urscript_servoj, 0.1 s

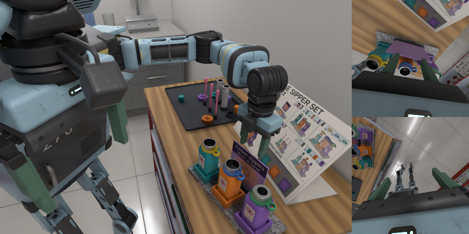R joints 130 37 -73 101 -63 115 -107, 395 -174 458, 0 0 -100, 0 -100 0, 110. L joints 108 40 -90 87 91 -91 108, 541 240 209, 1 -1 -100, 87 -49 1, 57. Torso joints 479. Base. Camera 587 -290 658, -40 71 -57, 88 48 -2
servoj([2.2752, 0.6394, -1.2812, 1.7585, -1.0988, 2.0067, -1.8657]) # right
rq_move(0) # right
servoj([1.8906, 0.7038, -1.5710, 1.5203, 1.5946, -1.5824, 1.8768]) # left
rq_move(124) # left
set_torso([0.479])
set_base([0.000, 0.000, 0.0000])

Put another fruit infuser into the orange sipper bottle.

servoj([2.2761, 0.6389, -1.2812, 1.7585, -1.0986, 2.0073, -1.8652]) # right
servoj([1.8843, 0.8512, -1.5702, 1.6188, 1.5960, -1.5867, 1.8549]) # left
set_base([0.000, 0.000, -0.0001])
